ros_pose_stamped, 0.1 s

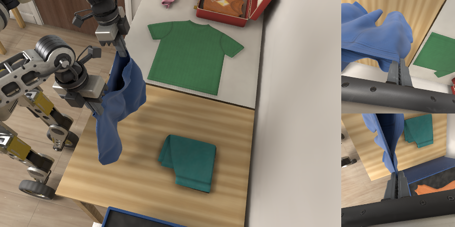R 502 -113 1197, 26 2 -96, 96 -2 26, 3. L 501 105 1191, 27 -2 -96, -4 100 -3, 2. Base. Camera 729 -440 1836, -5 50 -86, 97 23 8
right_pose: {position: {x: 0.5021, y: -0.1125, z: 1.1970}, orientation: {x: 0.707, y: 0.694, z: 0.101, w: 0.088}}
right_gripper: {position: 0.0029}
left_pose: {position: {x: 0.5009, y: 0.1047, z: 1.1909}, orientation: {x: -0.025, y: 0.990, z: -0.014, w: 0.136}}
left_gripper: {position: 0.0020}
base: {forward: 0.0000, left: 0.0000, turn_left: 0.000}

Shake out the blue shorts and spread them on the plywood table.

right_pose: {position: {x: 0.5012, y: -0.1174, z: 1.1945}, orientation: {x: 0.702, y: 0.700, z: 0.090, w: 0.091}}
right_gripper: {position: 0.0000}
left_pose: {position: {x: 0.5017, y: 0.1122, z: 1.1935}, orientation: {x: 0.000, y: 0.991, z: 0.000, w: 0.133}}
left_gripper: {position: 0.0003}
base: {forward: 0.0002, left: 0.0000, turn_left: 0.000}
